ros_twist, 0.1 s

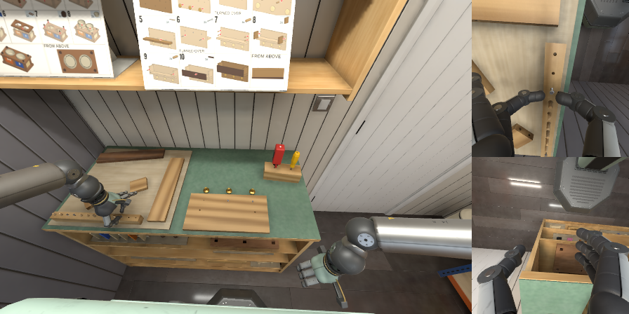R 256 -279 904, -1 0 -100, -18 98 0, 83, tips 0 -51 145, 23 50 147, 0 50 146, -23 50 147. L 433 512 928, 3 0 -100, -100 0 -3, 15, tips 0 17 129, 23 -103 129, 0 -16 131, -23 -102 129. Base. Head 2 47. Camera 134 4 1640, 68 3 -73, 4 -100 0

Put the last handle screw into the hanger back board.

right_twist: {linear: {x: 0.000, y: 0.000, z: 0.000}, angular: {x: 0.00, y: 0.00, z: 0.00}}
right_gripper: {position: 0.083}
right_thumb: {thumb_x: 0.000, thumb_y: 0.000, thumb_z: 0.000}
right_index: {index_x: 0.000, index_y: 0.000, index_z: 0.000}
right_middle: {middle_x: 0.000, middle_y: 0.000, middle_z: 0.000}
right_ring: {ring_x: 0.000, ring_y: 0.000, ring_z: 0.000}
left_twist: {linear: {x: 0.000, y: -0.001, z: -0.020}, angular: {x: 0.00, y: 0.00, z: 0.00}}
left_gripper: {position: 0.015}
left_thumb: {thumb_x: 0.000, thumb_y: 0.000, thumb_z: 0.000}
left_index: {index_x: 0.000, index_y: 0.000, index_z: 0.000}
left_middle: {middle_x: 0.000, middle_y: 0.000, middle_z: 0.000}
left_ring: {ring_x: 0.000, ring_y: 0.000, ring_z: 0.000}
cmd_vel: {linear: {x: 0.000, y: 0.000}, angular: {z: 0.00}}
head: {pan: 0.00, tilt: 0.00}
